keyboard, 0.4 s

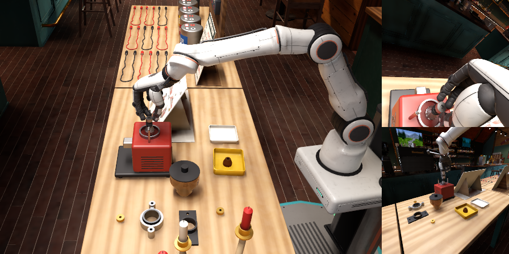R -120 774 1097, -1 100 0, -83 -1 56, 15, tips 11 45 175, 33 84 178, 7 79 177, -14 61 80, -31 60 72. Base. Camera 1780, 2 60 80, 100 -4 0

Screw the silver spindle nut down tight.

> d2 r31 s18 q2 z19 thumb 8 -9 1 index 0 9 0 middle 2 14 1 ring 0 -3 10 little 0 -3 7
